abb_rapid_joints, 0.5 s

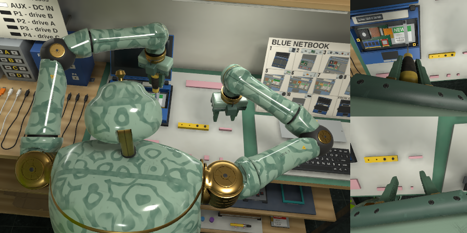R joints 105 65 -71 129 147 -129 102, 419 -268 971, 6 2 -100, 17 -98 -1, 52. L joints 136 4 -109 78 155 -99 77, 518 -17 1017, 0 0 -100, -33 -94 0, 29. Torso joints 209. Base. Camera -246 -124 1842, 60 3 -80, 8 -100 3
T_ROB_R: MoveAbsJ [104.9,64.6,-70.8,128.6,146.7,-129.2,101.6], vmax, fine, tool0;
T_ROB_R: g_MoveTo 51.6;
T_ROB_L: MoveAbsJ [136.3,4.3,-108.8,78.1,155.2,-99.5,77.4], vmax, fine, tool0;
T_ROB_L: g_MoveTo 28.9;
Set_torso [209.0];
Set_base [0.0,0.0,0.0];

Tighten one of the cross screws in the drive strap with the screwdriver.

T_ROB_R: MoveAbsJ [104.7,64.6,-70.8,128.5,146.4,-129.1,101.5], vmax, fine, tool0;
T_ROB_L: MoveAbsJ [136.0,4.1,-109.0,77.2,155.2,-99.9,129.6], vmax, fine, tool0;
T_ROB_L: g_MoveTo 0.3;
Set_torso [209.8];
Set_base [-0.2,-0.1,0.0];
